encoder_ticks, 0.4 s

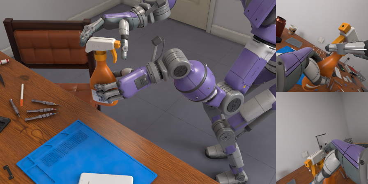R joints 132 -12 -90 65 -156 50 -48, 648 308 309, 39 76 -51, 91 -24 34, 96, tips 15 -13 123, 21 106 124, 4 107 125, -13 107 121. L joints 59 13 15 113 12 -65 74, 657 318 197, 82 -47 -34, -50 -87 0, 45, tips 15 -14 124, 20 -74 125, 4 -73 125, -13 -72 121. Torso joints 299. Camera 628 1025 748, -8 -76 -64, -99 11 0
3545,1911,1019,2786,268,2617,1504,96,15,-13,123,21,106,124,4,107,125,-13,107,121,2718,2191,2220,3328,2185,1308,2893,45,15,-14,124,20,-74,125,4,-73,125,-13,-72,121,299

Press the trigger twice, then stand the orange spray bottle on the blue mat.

3593,2044,1050,2997,310,2704,1503,96,15,-12,123,21,106,124,4,106,125,-13,107,121,2716,2201,2229,3308,2202,1325,2884,30,17,-47,116,20,-58,122,4,-61,122,-13,-68,120,299
